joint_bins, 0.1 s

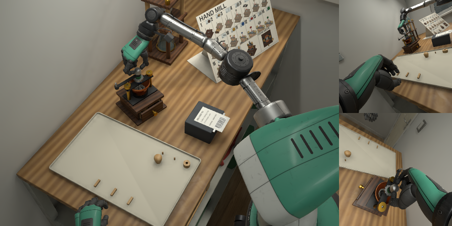R joints 124 50 -100 38 127 -89 -62, 621 -431 1049, 0 -1 -100, 59 81 -1, 13, tips 18 27 107, 18 66 108, 7 44 74, -10 40 66, -21 39 60. L joints 67 48 -43 94 115 -57 -35, 565 85 967, 1 -55 -83, -41 76 -51, 16, tips 15 -32 124, 21 -62 125, 4 -62 125, -13 -63 122, -28 -65 109. Torso joints 174. Base. Camera 256 473 2004, 16 -61 -78, -97 -25 -1

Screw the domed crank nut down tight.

137 143 122 160 107 150 176 31 127 125 128 128 127 128 128 128 128 128 128 128 128 128 128 128 128 128 127 128 128 128 42 128 128 128 128 128 128 128 128 128 128 128 128 128 128 128 128 128 128 128
